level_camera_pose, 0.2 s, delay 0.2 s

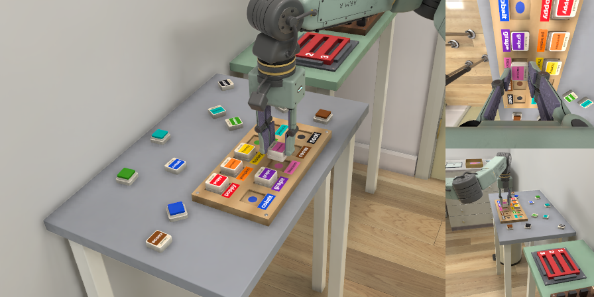R 58 558 803, 0 100 0, -86 0 51, 32. Camera 624, -5 57 82, 100 8 0
R514640451500600500414500551032

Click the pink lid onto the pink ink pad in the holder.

R514645451500600500414500551023
